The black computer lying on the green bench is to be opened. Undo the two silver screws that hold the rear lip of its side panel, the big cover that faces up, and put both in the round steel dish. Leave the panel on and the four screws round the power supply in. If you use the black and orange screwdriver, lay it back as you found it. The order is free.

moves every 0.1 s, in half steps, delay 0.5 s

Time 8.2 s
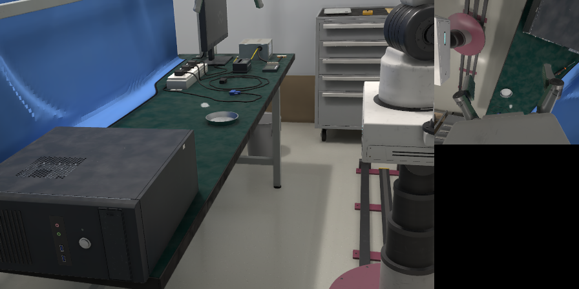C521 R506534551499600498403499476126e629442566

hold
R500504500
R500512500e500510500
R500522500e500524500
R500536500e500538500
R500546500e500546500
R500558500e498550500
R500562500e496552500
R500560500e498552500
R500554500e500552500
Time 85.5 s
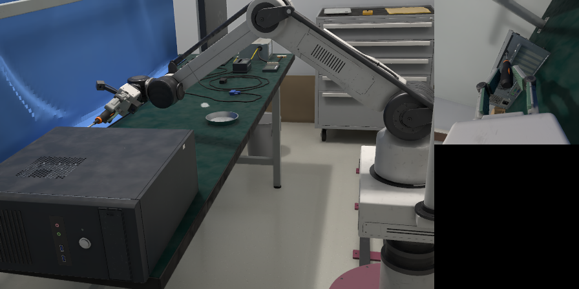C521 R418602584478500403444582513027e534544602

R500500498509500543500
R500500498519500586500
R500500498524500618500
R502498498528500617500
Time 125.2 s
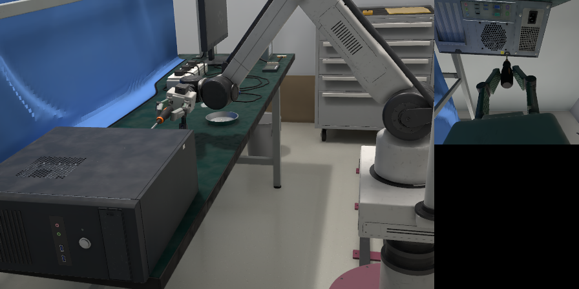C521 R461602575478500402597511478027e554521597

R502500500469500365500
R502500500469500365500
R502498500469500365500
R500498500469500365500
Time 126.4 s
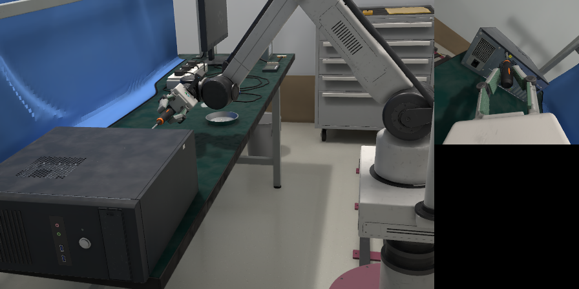C521 R461602575478500402428432516027e555521597

R500498500
hold
hold
R498502496
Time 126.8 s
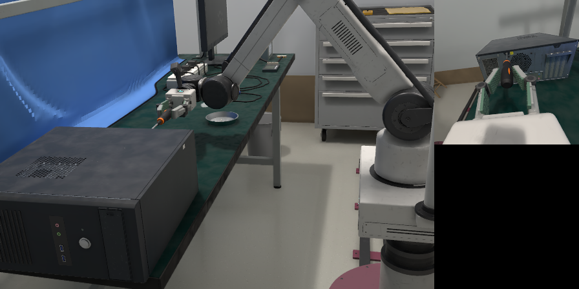C521 R461602575478500402403508522027e555521597

R495502495
R497502494
R502500496
R505498495
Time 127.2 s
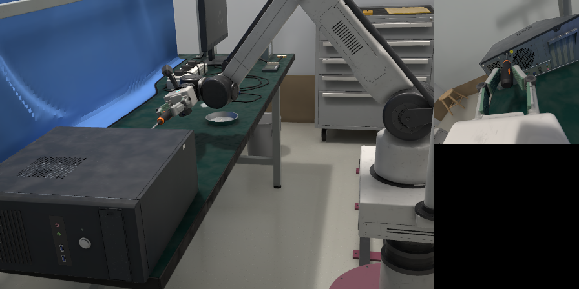C521 R461601575478500402406529521027e555520597

R508496497
R504498498
R498498498
R494500501
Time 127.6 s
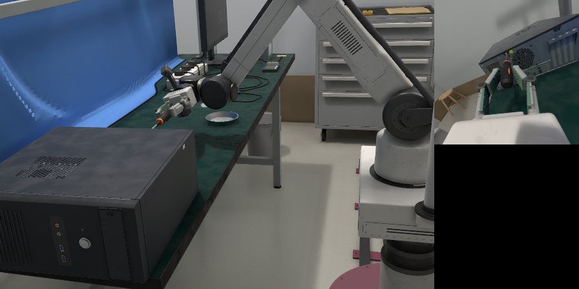C521 R461602575478500402406529521027e554521597

R492500501
R496500498
R502498500
R506498497
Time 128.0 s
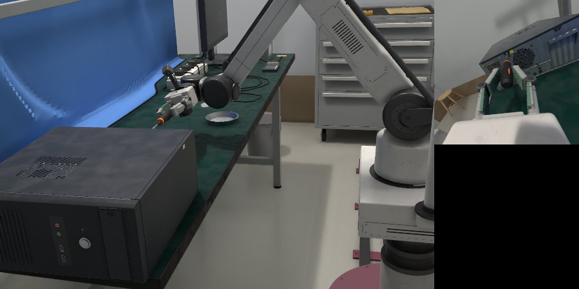C521 R461601574477501403407528522027e555520596

R508498499
R504502500
R500504500
R496506500
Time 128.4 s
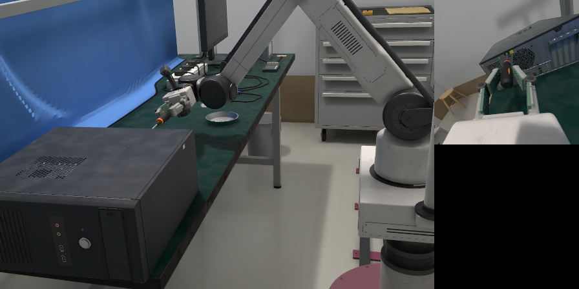C521 R461601574479500402406529520027e554521597

R494504501
R498502500
R502500500
R504498500
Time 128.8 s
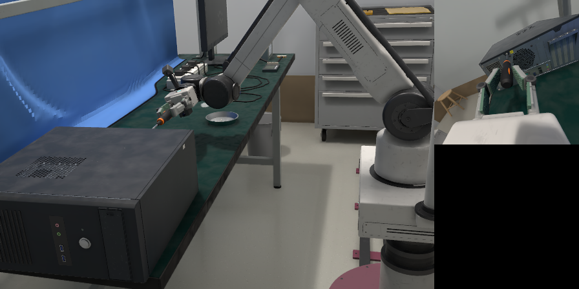C521 R461601574477500403407528522027e555520596

R504496500
R500498498
R498498496
hold
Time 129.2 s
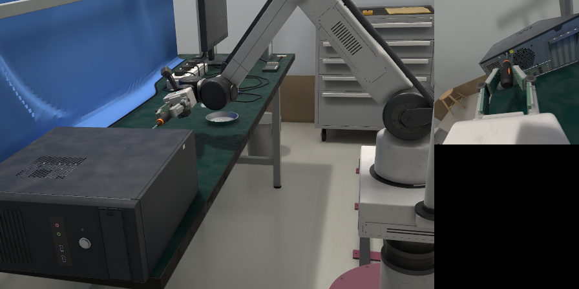C521 R461602574479500402406528520027e554521597

hold
hold
R500502498503500522500
R500500498510500549500
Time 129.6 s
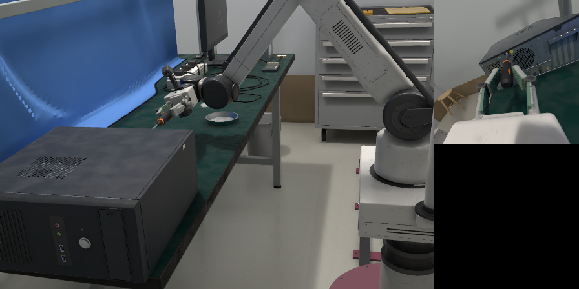C521 R461602574478501402407528521027e555520596

R500500498518500584500
R500502500523500610500
R500502500528500628500
R500502498528500634500
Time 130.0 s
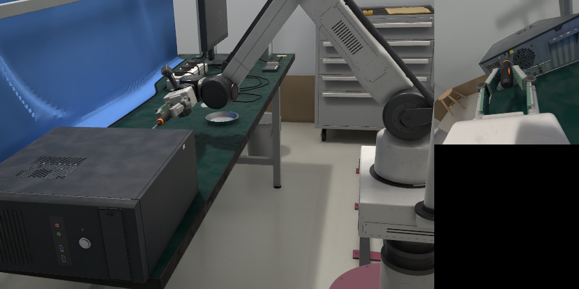C521 R461602574478500402406528521027e555520596

R502502498531502635500
R502502498531502635500
R498502498531500635500
R498502498531500635500
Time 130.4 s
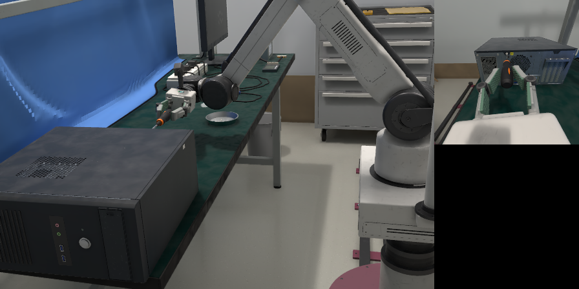C521 R461602574478500402405476521027e555520596

R498502498531500635500
R500502498531502635500
R500498498533502635500
R496498498533500635500
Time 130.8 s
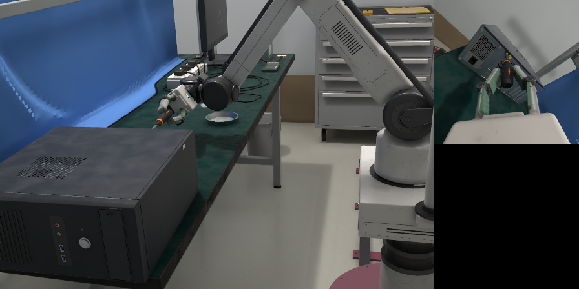C521 R461602574478499402453412511027e554521597

R496498500533500635500
R496500500531500635500
R500500498531502635500
R500498498531502635500
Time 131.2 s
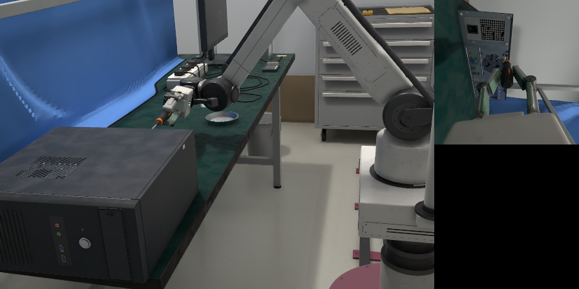C521 R461602574478499402532406494027e554521597

R500498498531502635500
R500498498531502635500
R500498498531502635500
R500498498531502635500
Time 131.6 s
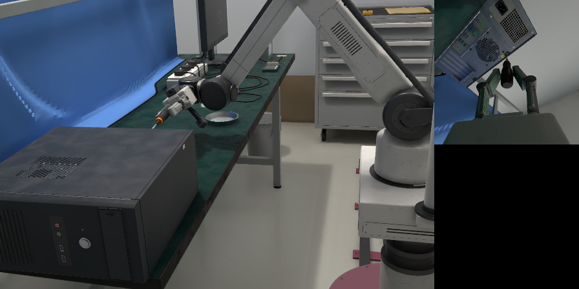C521 R461602574479500402590461481027e554521597

R498498498531500635500
R498498500528500628500
R498498504519500586500
R503500508506502535500
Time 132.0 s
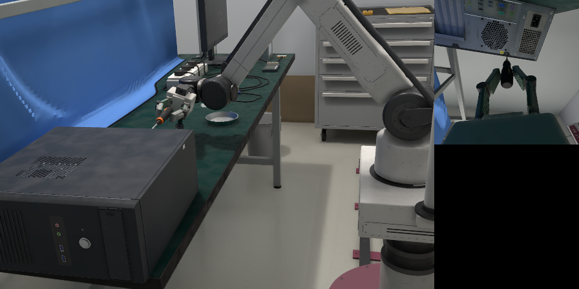C521 R461602574478500402589542480027e554521597

R503500508497502488500
R503500508489502459500
R498500504483500424500
R500502502475500394500
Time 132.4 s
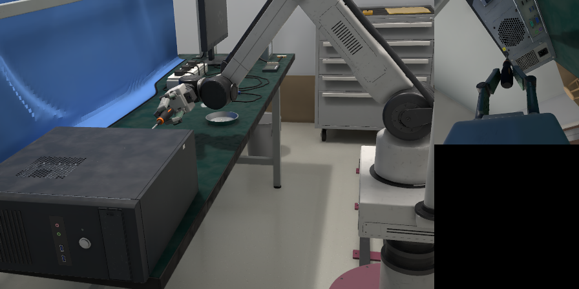C521 R461602574479500402532595493027e554521596

R500502500471500375500
R500502500470500367500
R498502500469498365500
R498502500469498365500
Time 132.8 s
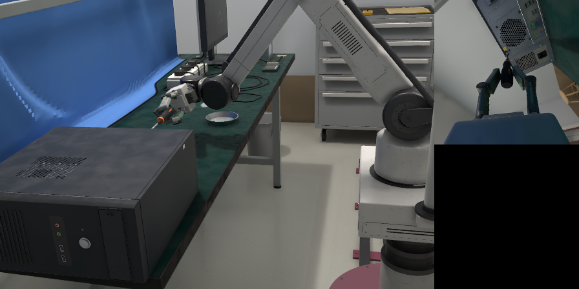C521 R461602575478500403538592491027e555521597

R500502500469498365500
R502500500469500365500
R502500500469500365500
R502500500469500365500
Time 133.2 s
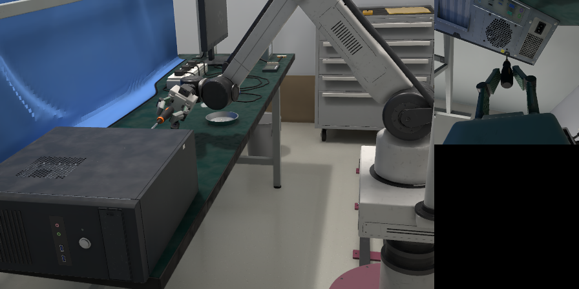C521 R461602575478500403589540479027e554521597

R502500498469500365500
R504500498469500365500
R504498500469500365500
R502498500469500365500
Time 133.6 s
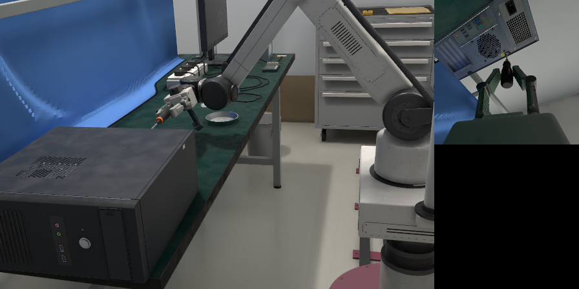C521 R461602576478500402589459480027e554521597

R498498500469498365500
R500498500469500365500
R500498500469500365500
R500498500469500365500
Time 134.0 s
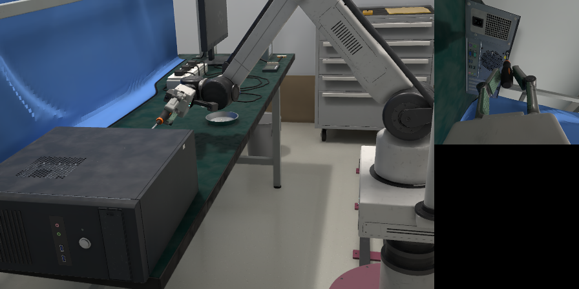C521 R461602575478500403530405493027e554521597

R500498500469500365500
R500502500467500365500
R500498500469500365500
R498500500470500373500
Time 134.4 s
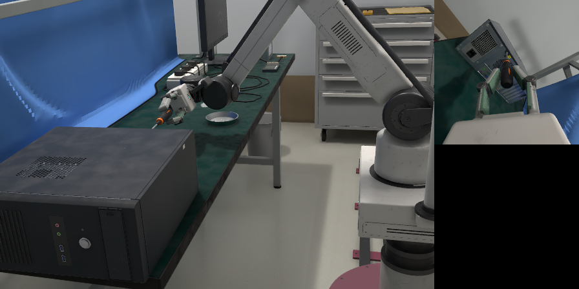C521 R461602575478500402452413511027e555521597

R500496500481500410500
R500498500
hold
hold
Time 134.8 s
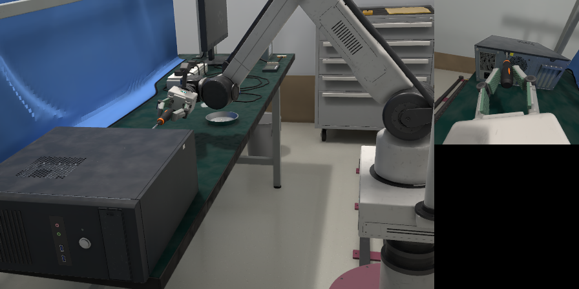C521 R462602575478500402405478521027e555521597

hold
R498500496
R495502495
R497504494498500498500
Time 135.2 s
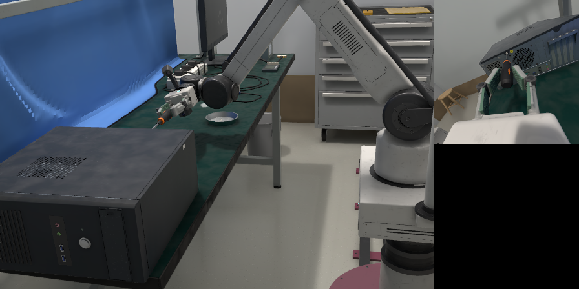C521 R461602575478500402406528521027e555520597

R502502496
R506500497
R506496497
hold
R498498498
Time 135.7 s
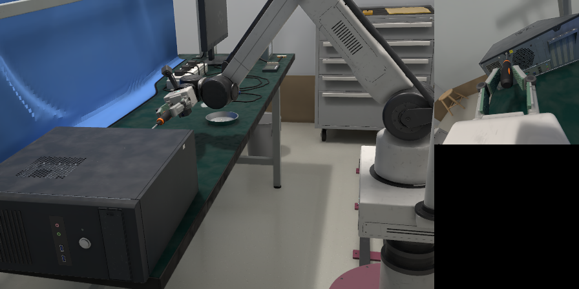C521 R461602575478500402407529521027e555521597

R494500501
R492500501
R496500500
R502498500
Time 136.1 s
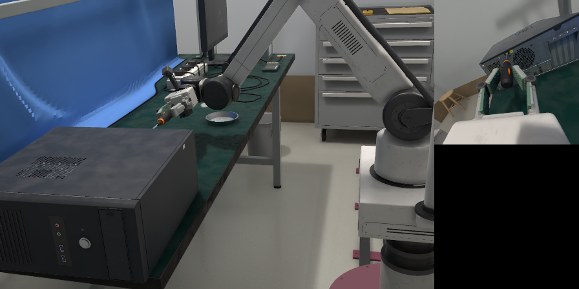C521 R461602574478500403407530521027e555520597

R506498497
R508500499
R504502500
R500504500
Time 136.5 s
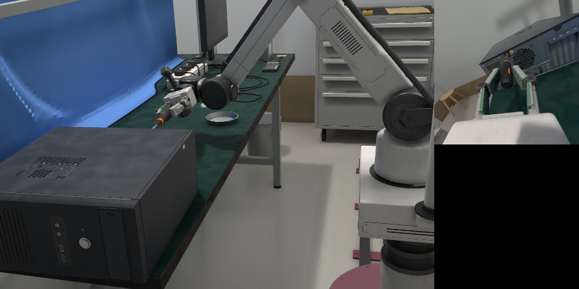C521 R461602574479500402407530520027e554521597

R496504500
R494504501
R498502500
R502500500
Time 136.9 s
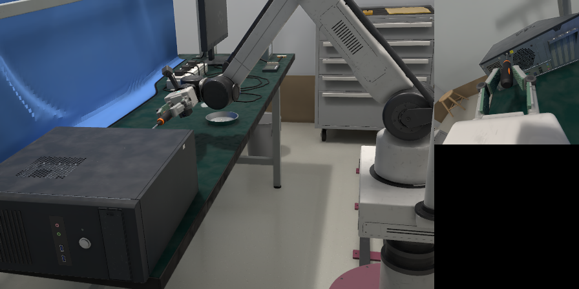C521 R461602574477500403407530522027e555520596

R504498498502502500500
R504496498
hold
R500498498
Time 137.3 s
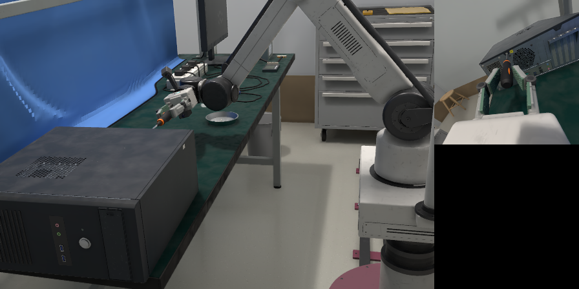C521 R461602574479499402407530520027e554521597

hold
R498500498
hold
hold
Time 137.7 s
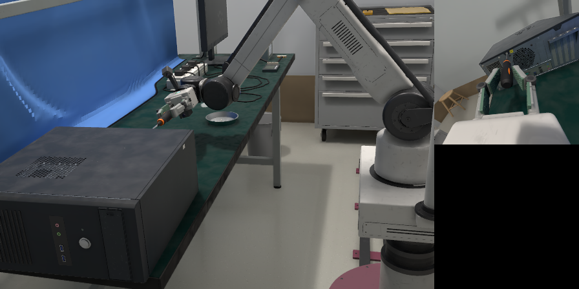C521 R461602574478500403407530521027e555520597

R500500498505500524500
R500500498510500549500
R500500498518500584500
R500502498524500612500
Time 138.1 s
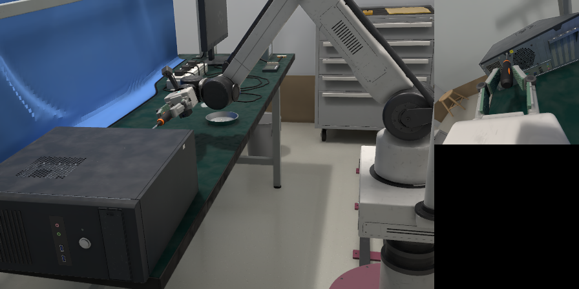C521 R461602574478500402407530521027e555520596

R500502500528500628500
R500500500530500633500
R500500500531500635500
R498500500531500635500
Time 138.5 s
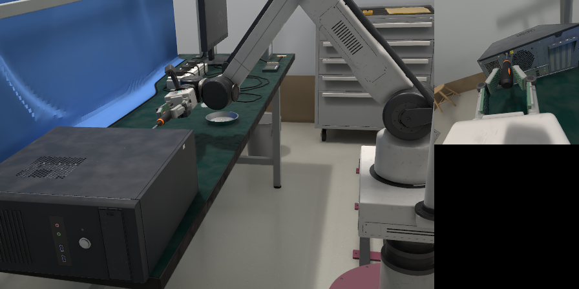C521 R461602574478500402403512522027e555520596

R500502498531500635500
R498502498531500635500
R500502498531502635500
R498500500531500635500
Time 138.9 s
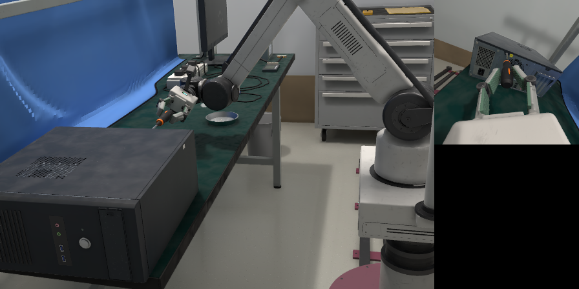C521 R461602574478500402422440518027e554521597

R496500500531500635500
R496500500531500635500
R498500498531502635500
R498498498531502635500
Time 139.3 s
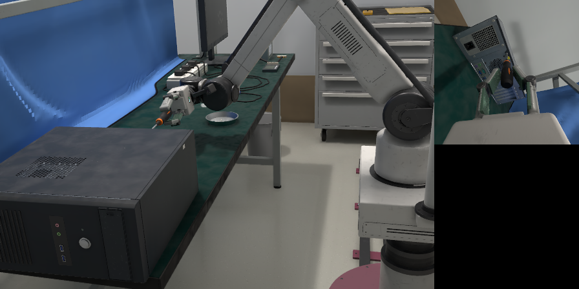C521 R461602574478500402492400502027e554521597

R498498500531502635500
R498498500531502635500
R500498500531502635500
R500498500531502635500
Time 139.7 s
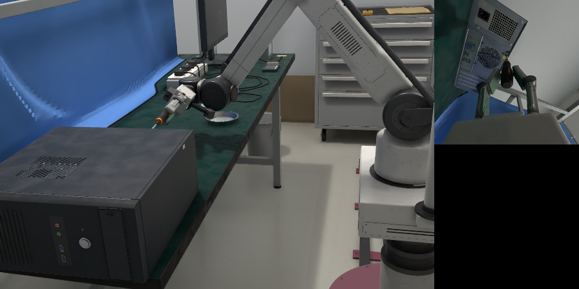C521 R461602574479499402567427486027e554521597

R500498498531502635500
R500500498529502636500
R500500498529502636500
R500498500528502628500
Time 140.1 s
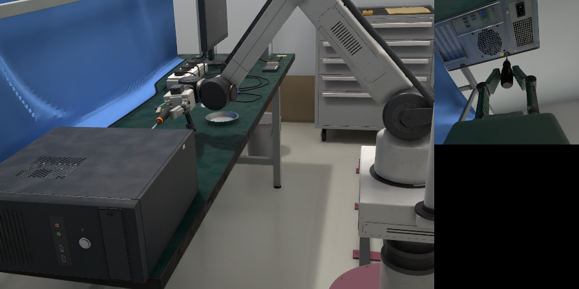C521 R461602574479500402598501479027e554521597

R498498504519500586500
R501498508509500537500
R501500510497500490500
R503500508489502459500
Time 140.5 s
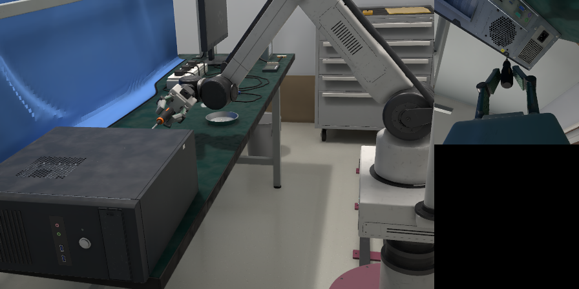C521 R461602574479500402565575486027e554521597

R502500504483502424500
R498500500477500394500
R500500500473500374500
R500502500470500367500
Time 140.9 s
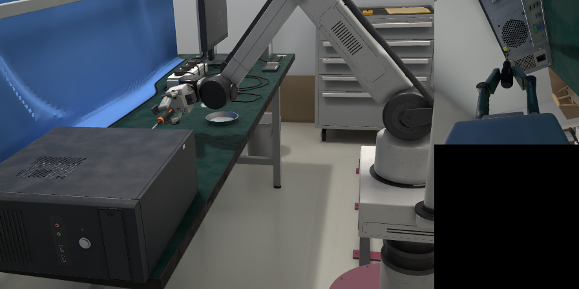C521 R461602575479500402524597495027e554521597

R500502500469500365500
R500502500469500365500
R498502500469498365500
R502500500469500365500
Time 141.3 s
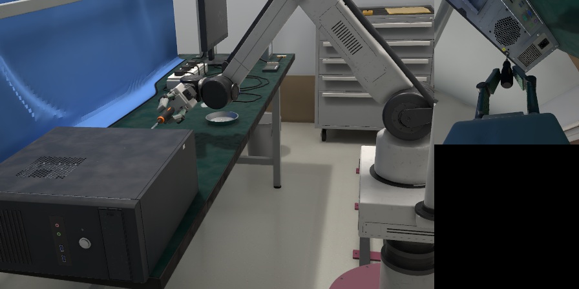C521 R461602576478500402566574485027e555521597

R502500500469500365500
R502500500469500365500
R502500500469500365500
R502500500469500365500
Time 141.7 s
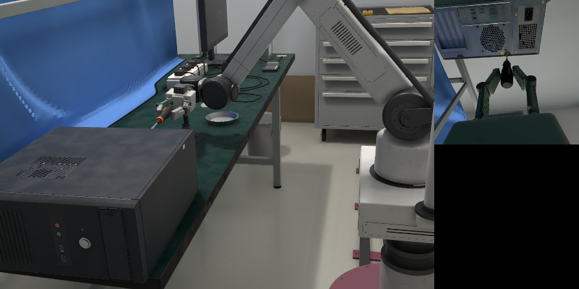C521 R461602576478500402598500478027e554521597

R502500500469500365500
R502500500469500365500
R500498500469500365500
R502498500469500365500
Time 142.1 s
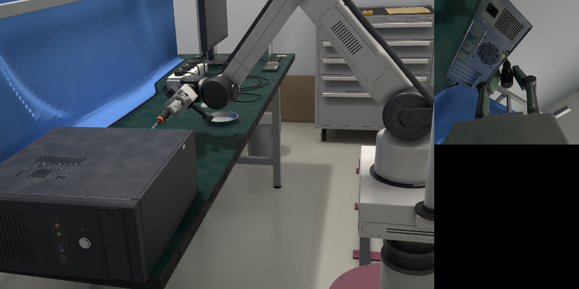C521 R461602576478500402565426485027e554521597

R500498500469500365500
R502502500467500365500
R500498500469500365500
R500498500469500365500
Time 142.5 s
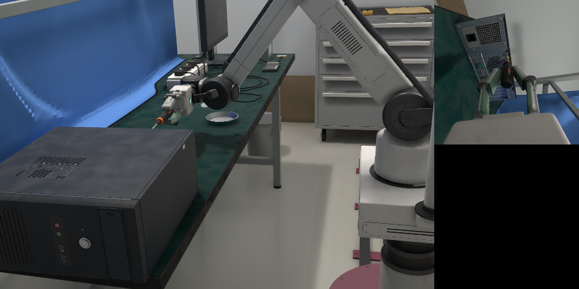C521 R461602576478500402490400502027e555521597

R500498500469500365500
R500500500470500373500
R498500500479500410500
hold
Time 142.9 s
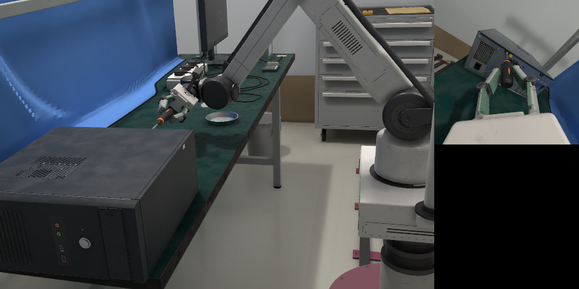C521 R462602576478500402422441518027e555521597

hold
R500498500500500496500
hold
hold
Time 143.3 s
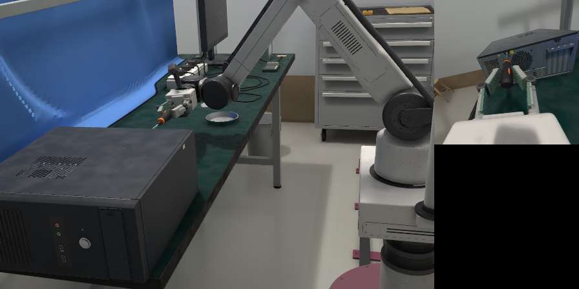C521 R462602576478500402404517521027e555521597

R498502496
R495502493
R497502492
R502498496
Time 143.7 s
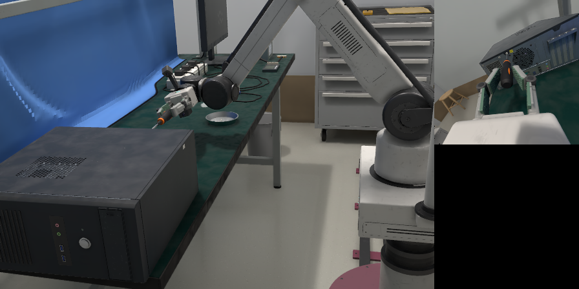C521 R461602576478500402407529521027e554521597

R506498497
R508498497
R504498498
R498498498
